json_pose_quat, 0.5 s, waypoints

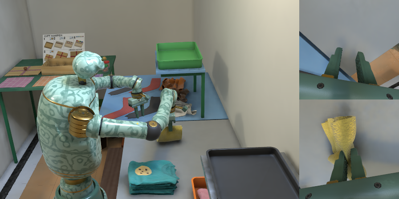R 544 30 103, 5 15 -99, -7 -99 -15, 9. L 403 248 97, 7 -1 -100, -90 -43 -6, 27. Base. Camera 217 -1658 1027, 12 91 -40, 99 -15 -5
{"right": {"position": [0.544, 0.030, 0.103], "rotation": [0.075, -0.996, 0.037, -0.021], "gripper": 0.009}, "left": {"position": [0.403, 0.248, 0.097], "rotation": [0.013, -0.844, 0.534, -0.032], "gripper": 0.027}, "base": [0.000, 0.000, 0.000]}

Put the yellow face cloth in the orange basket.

{"right": {"position": [0.549, 0.027, 0.166], "rotation": [0.040, -0.998, 0.045, -0.028], "gripper": 0.006}}
